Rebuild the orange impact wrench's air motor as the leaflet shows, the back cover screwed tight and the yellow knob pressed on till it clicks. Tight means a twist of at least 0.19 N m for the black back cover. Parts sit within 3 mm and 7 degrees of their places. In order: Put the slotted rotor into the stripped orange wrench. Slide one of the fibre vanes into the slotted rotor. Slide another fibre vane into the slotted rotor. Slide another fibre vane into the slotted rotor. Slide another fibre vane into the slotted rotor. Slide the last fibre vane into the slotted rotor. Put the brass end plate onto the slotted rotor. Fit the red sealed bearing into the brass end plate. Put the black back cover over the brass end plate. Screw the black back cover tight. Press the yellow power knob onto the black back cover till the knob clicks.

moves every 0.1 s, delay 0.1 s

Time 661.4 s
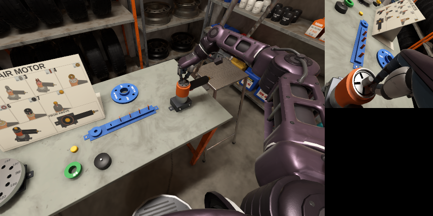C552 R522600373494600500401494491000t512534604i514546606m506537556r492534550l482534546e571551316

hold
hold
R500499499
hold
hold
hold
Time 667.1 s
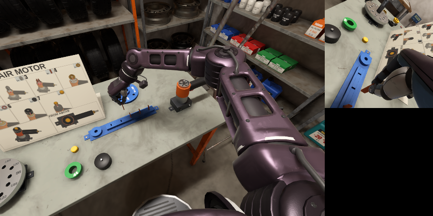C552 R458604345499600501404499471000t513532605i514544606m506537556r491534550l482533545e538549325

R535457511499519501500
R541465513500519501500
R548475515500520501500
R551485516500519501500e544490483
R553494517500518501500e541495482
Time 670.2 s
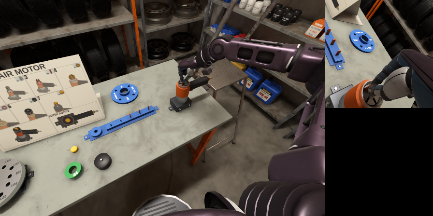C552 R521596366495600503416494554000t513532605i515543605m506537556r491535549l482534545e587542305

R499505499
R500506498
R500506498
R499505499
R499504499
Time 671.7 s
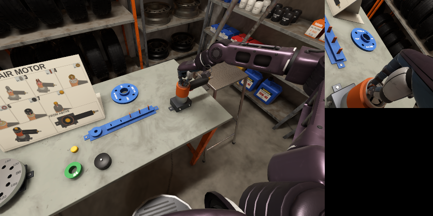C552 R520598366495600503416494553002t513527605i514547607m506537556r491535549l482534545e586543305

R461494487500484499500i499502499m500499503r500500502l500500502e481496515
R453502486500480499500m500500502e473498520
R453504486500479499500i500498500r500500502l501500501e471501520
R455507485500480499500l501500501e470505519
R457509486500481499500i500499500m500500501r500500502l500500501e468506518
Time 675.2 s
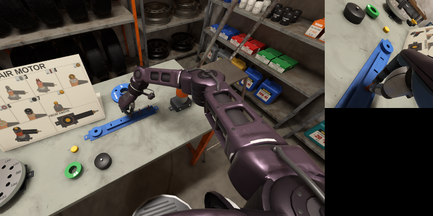C552 R461629348500600500412500453000t513534605i514545606m506537557r492533552l482533547e530566323

R500486499
R501472499500502500500m500500499r500501499l500501499
R507459502501510500500e524470506
R514452504500519500500e535463505
R519447505500525501500e541461502
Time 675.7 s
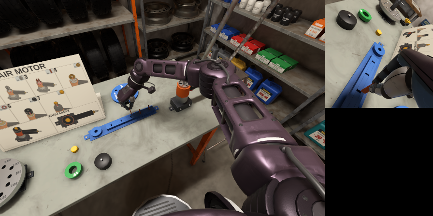C552 R463617348500600501408500461000t513534605i514545606m506537556r492534550l482534545e535560324

R521448506500527501500
R523450507500528501500e538459493
R525452508500529501500e534458490
R529459509500530501500e534461486
R533467511500530501500
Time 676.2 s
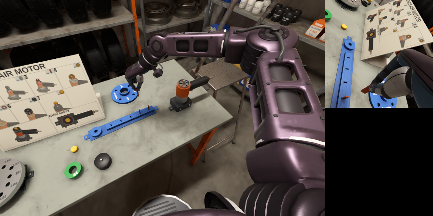C552 R475592353498600502400498509000t513534605i514545606m506537556r492534550l482534545e555539322

R538476513500529502500
R542483515500529501500
R547490516500529501500e532487480
R551496517500529501500e531492480
R552501517500529501500e529498481
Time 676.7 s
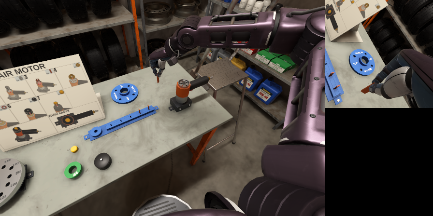C552 R497582361497600504419495558000t513534605i514545606m506537556r492534550l482534545e572527313

R552503518500529500500e528508483
R552504519500528500500e526515485
R549506517500526500500e522513486
R533513511501518500500
R516518505501509500500
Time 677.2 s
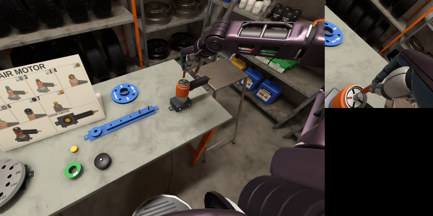C552 R523585370497600505456494589000t513534605i514545606m506537556r492534550l482534545e585531304

R504514501500503499500
hold
hold
hold
R499500499501500501500
R499502498502500502500
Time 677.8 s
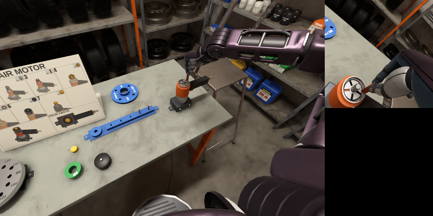C552 R526589371498600505460494591000t513534605i514545606m506537556r492534550l482534545e586533304

R499503498502500502500
R500504498
R500505499500500501500
R499506499
R499506499
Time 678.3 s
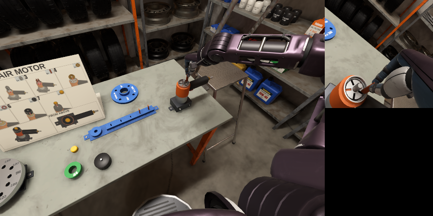C552 R526591370495600507460491591000t513534605i514545606m506537556r492534550l482534545e587535303

R499505499
R499505499
R499505499
R499506499
R499506499
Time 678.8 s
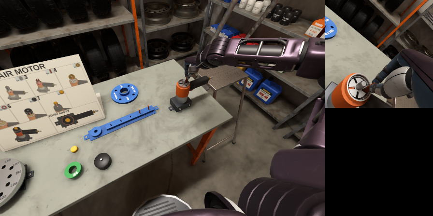C552 R526594370495600507460491591000t513534605i514545606m506537556r492534550l482534545e587536304

R499505499
R499505499
R499505499
R499506499
R499506499
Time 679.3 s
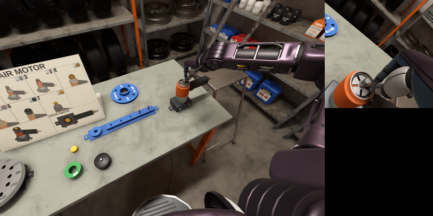C552 R525598371495600507460491591000t513534605i514545606m506537556r492534550l482534545e587537304

R500505499
R500503499
hold
hold
R499500499
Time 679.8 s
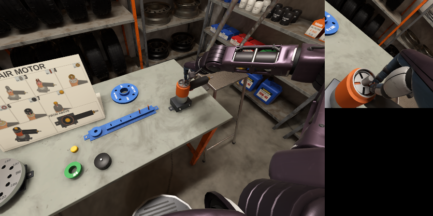C552 R526600371495600507460491591000t513534605i514545606m506537556r492534550l482534545e587538305

hold
hold
hold
Rt501504499i501496499
R499498499t500499500i500499500
R499497499t500498500i500502500
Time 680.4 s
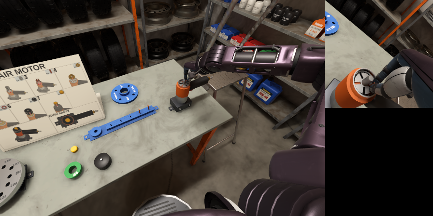C552 R526600371495600507460491591000t513534605i514546606m506537556r492534550l482534545e587538305

R498495498t500496500i499504500
R497486498500498500500t500491499i498511499m500500502r500500501l500500501
R493478497500495499500i498515499m500500504r500500503e500489498
R481482493500486499500t500495500i499509499m500500505l500500502e494488503
R468493489500478499500i500502499m500500502r500500503l500500502e489492508
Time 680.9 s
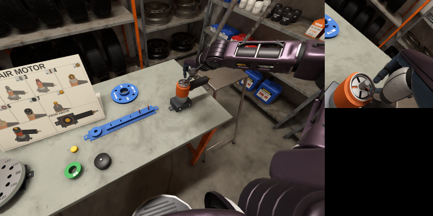C552 R524595370495600507457491590007t512526605i513554606m506537558r492534551l482534546e587536304

R462501488500473498500i500497500m499500502e484495512
R461503488500473498500r500500502l500500501e481497514
R462504488500473499500i500498500m500500502l500500501
R463506487500473499500
R464510488500472499500l501499502
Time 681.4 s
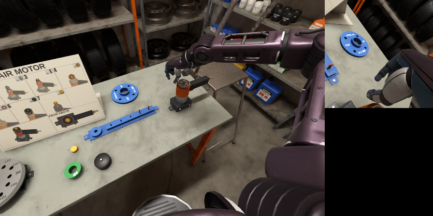C552 R507594365495600504423493563009t513524605i512555606m505536562r492534555l481534548e579533310

R466513489500472498500
R468516489500472498500
R469519489500472499500
R470523489500472499500
R472525490500472499500e467524513
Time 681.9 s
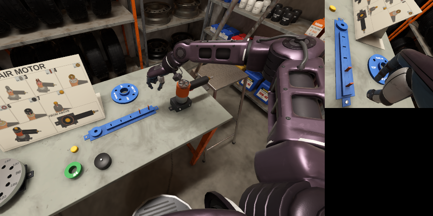C552 R490602359497600502402496518009t513524605i513555605m506536562r492534555l482533550e566543319

R473527491500473498500
R474528491501473498500
R474529491501473498500
R475530491500474499500
R482528493500482499500
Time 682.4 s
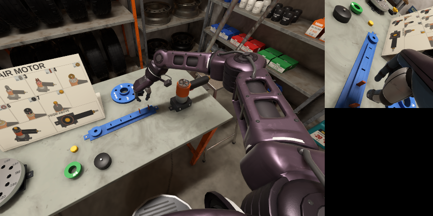C552 R476616355499600500405499469009t513524605i513555605m506536562r492534555l482533550e547556324

R491524495500490499500
R497514498
R499505499501499500500
R499500499
hold
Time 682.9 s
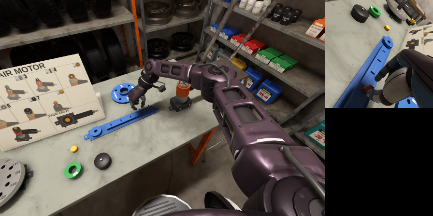C552 R471626353500600500412500452009t513524605i513555605m506536562r492534555l482533550e536563324

hold
R500506499t500507500i501495500
R500511498e495504500
R499510498t500507499i501495500
Rt500507499i500495500
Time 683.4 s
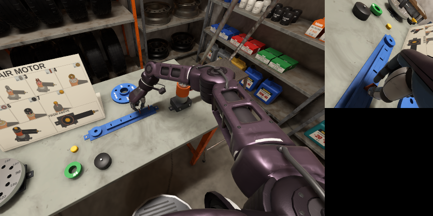C552 R471629353500600500412500452001t513529605i513551605m506536562r492534555l482533550e536565324

Ri500495500
Rt500504500i500494500
R500499499t500500499i500497499
Rt501505498i501494497m500500499r500500499l500500499
Rm500500497r500500497l500500498
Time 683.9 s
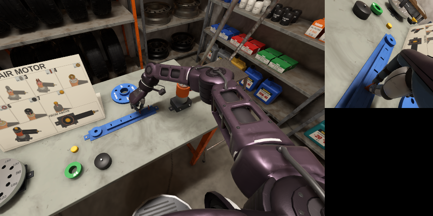C552 R471630353500600500412500453000t512533605i514546606m506536562r492534555l482533550e535565324

Rt501507498i501495498
Rm500500497l500500498
Rm500500497r500500498l501500498
Ri501494498r500500498
hold
Rm500500498r500501498l500501499
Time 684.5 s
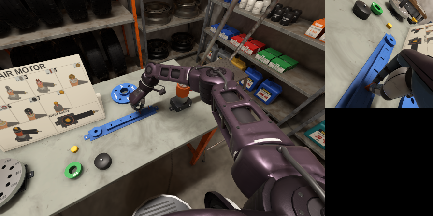C552 R471630353500600500412500453000t513534604i514546605m506537557r492534551l483533547e535565324

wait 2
R500487499
R501474499500503500500
R506467501500511500500
R511468503501520500500
R514471504501526501500e536472499
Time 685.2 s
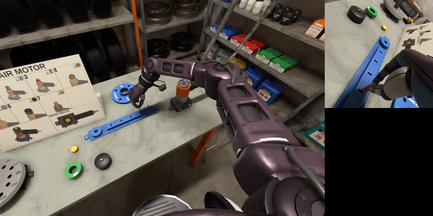C552 R472621354500600500409500458000t513534604i514546605m506537556r492535550l482534546e541560324

R514473503500528502500
R514474503500528501500
R514475504500528501500
R514475504500528501500
R514475504500528501500e517464491
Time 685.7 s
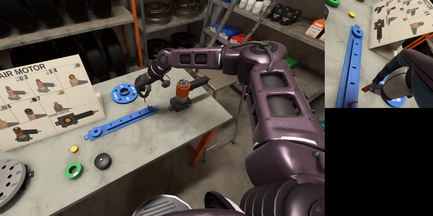C552 R480608356499600502400499506000t513534604i514546605m506537556r492535550l482534546e557545322

R515475504500528501500
R515476504500528501500e512467489
R516478504500528500500e514480490
R517480505500528500500e516492491
R519482506501529501500e515496492
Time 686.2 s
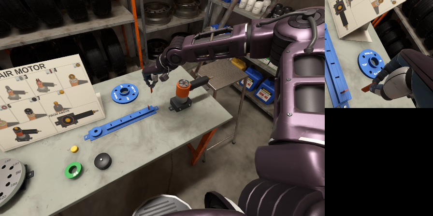C552 R488595359498600503415497553000t513534604i514546605m506537556r492535550l482534546e565529317

R521484507501529501500
R522486507500529501500
R522489507500529500500
R523491508501528500500
R525493508501528500500
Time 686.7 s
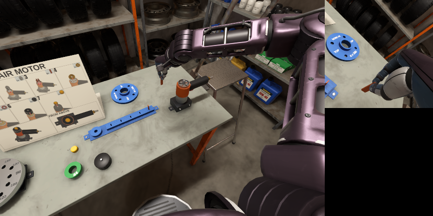C552 R499588363499600505452495588000t513534604i514546605m506537556r492535550l482534546e571527314

R526494508500528500500e503496497
R527495508500528500500e501495498
R526496508501528500500e500496499
R525499508501527501500e499499500
R518508506500520500500
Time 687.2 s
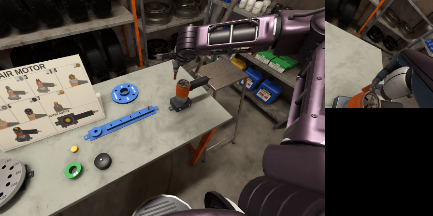C552 R513585368500600506500494600000t513534604i514546605m506537556r492535550l482534546e573526312

R510516503500512500500
R503513500
R501505499
hold
hold
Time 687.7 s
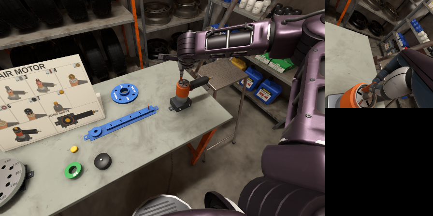C552 R519590369501600506520494598000t513534604i514546605m506537556r492535550l482534546e572528313

hold
R498500499
R498501498500499499500
R498503498500498499500
R499504498
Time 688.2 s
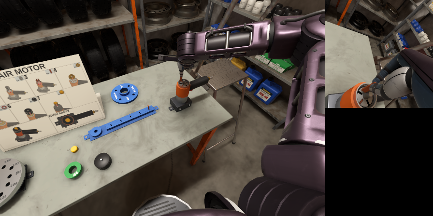C552 R519590369501600506519494598000t513534604i514546605m506537556r492535550l482534546e572528313

R499505498
R499506499
R499506499
R499505499
R499505499
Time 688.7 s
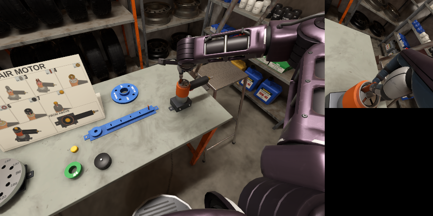C552 R519593369501600506518494598000t513534604i514546605m506537556r492535550l482534546e571529314

R499505499
R499505499
R500505498
R500506498
R499506499
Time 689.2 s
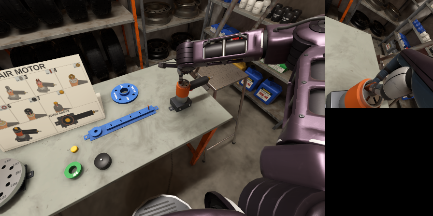C552 R519596369501600506518494598000t513534604i514546605m506537556r492535550l482534546e571531314

R499505499
R499505499
R500505499
R499505499
R499504499
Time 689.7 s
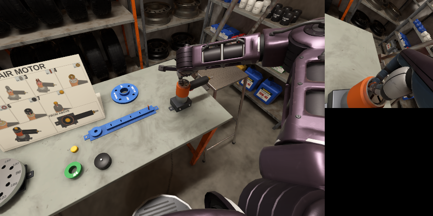C552 R519599369501600506518494598000t513534604i514546605m506537556r492535550l482534546e571532315

hold
hold
hold
Rt501503499i500497499
R500498499t499500500i500499500
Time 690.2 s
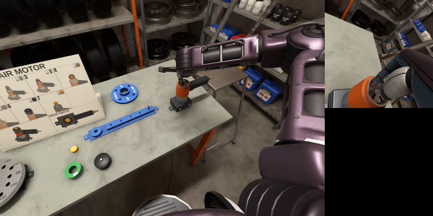C552 R518600369501600506518494598000t513534604i514546605m506537556r492535550l482534546e571533315

R500497499t500498500i500502500
R499495498t500496500i500504500
R496486498500497500500t500492500i499508500m500500502r500500501l500500501e502491497
R493478497500492500500t500492500m500500504r500500503e503487495
R486483495500483499500i499504500m500500504l500500502e505491495
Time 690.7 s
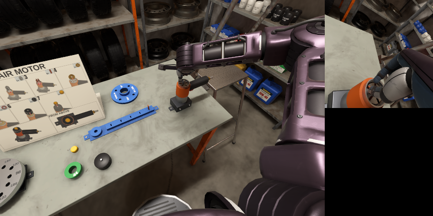C552 R518596369501600506515494599003t512528604i513552605m506537557r492535550l482534546e571532314

R480493493500475499500m500500504r499500503l500500502e504497497
R477500493499472499500m500500502
R477503493499471499500m499500502r500500502l500500501
R477504493499470500500l500500501
R477504493499470500500m500500501
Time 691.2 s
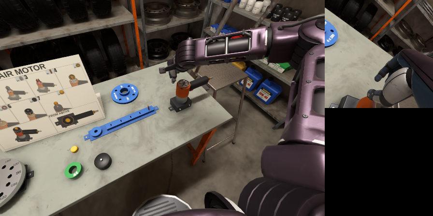C552 R508594366501600505471495595008t513524604i513555605m505536562r492535554l482534549e572530313

R478506493500470500500r500499501e498509503
R480508493500471500500l500499501e498508503
R482510494499471500500e495506504
R482512494499470499500e491506506
R483514495500470499500l501500500
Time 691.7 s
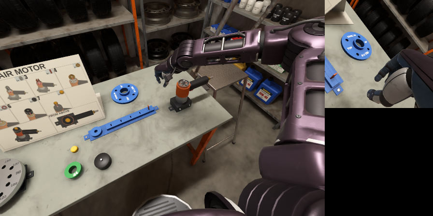C552 R497598363499600503426497568009t513524604i513555605m506536562r492534555l482533550e571532315

R484515495500471500500
R486517495500471500500
R487519495500470499500
R487520496500470499500
R487520495499470499500
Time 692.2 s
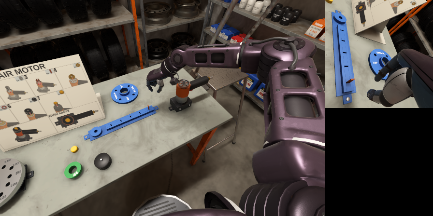C552 R490607361499600502402499522009t513524604i513555605m506536562r492534555l482533550e565543319

R487520495499470499500
R487520495500470500500
R487521496500470500500
R488521496500472499500e463517505
R490523496500478499500e467515502
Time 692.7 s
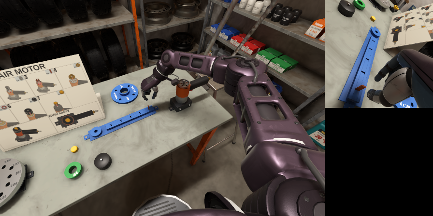C552 R484618360499600500405499469009t513524604i513555605m506536562r492534555l482533550e551558323

R493524497501486499500e475515500
R497516498501493500500e485510500
Re495503500
hold
hold
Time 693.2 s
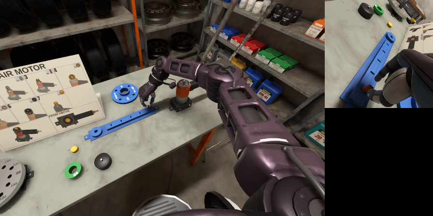C552 R482626359499600500412500452009t513524604i513555605m506536562r492534555l482533550e540563324

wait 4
R500499500
hold
hold
hold
R499506498t500504500i501495500
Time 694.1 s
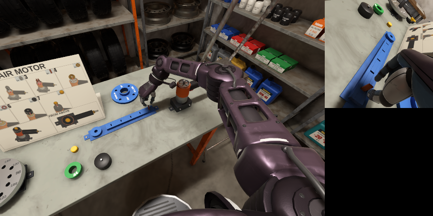C552 R482626359500600500412500452009t513524604i513555605m506536562r492534555l482533550e540563324

R499512498
R500510498i501494500
R500504498t500504500i500494500
Ri500495500
Rt500503500i501494499
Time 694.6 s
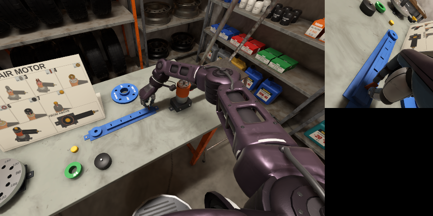C552 R482630359500600500412500452001t513529604i513548606m506536562r492534555l482533550e540565323

Rt500504500
Rt500504500i500498500
Rt500503499i500496499
Rt501504498i501493497m500500498r500500498l500500498
Rm500500497
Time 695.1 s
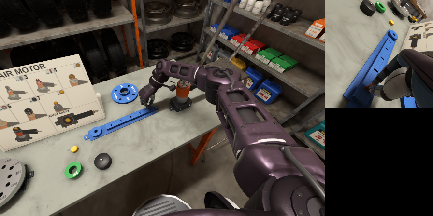C552 R482630359500600500412500452000t513532605i514545606m506536562r492534555l482533550e540565323

Rt500507498i501493498r500500497l500500498
Rm500500497l500500498
Rm500500497r500500498
hold
Rt501507498m500501498r500501498l500501498
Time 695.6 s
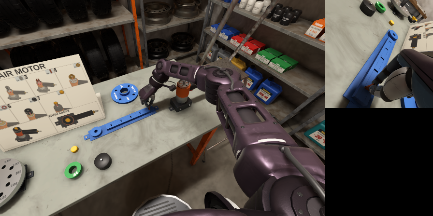C552 R482630359500600500412500452000t512532604i514543606m506536558r492534552l482533547e540565323

hold
R500492499500501499500
R500479499500502500500
R503470500500508500500
R507470500500519500500
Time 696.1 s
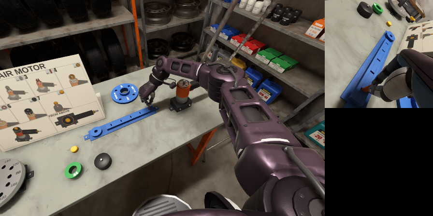C552 R482624359500600500411500455000t513531604i514543605m506537556r492534550l482534545e542563324

R510474500500527501500e537477498
R510477500500529501500
R510479501500530501500
R510479501500530501500
R510479501500530501500
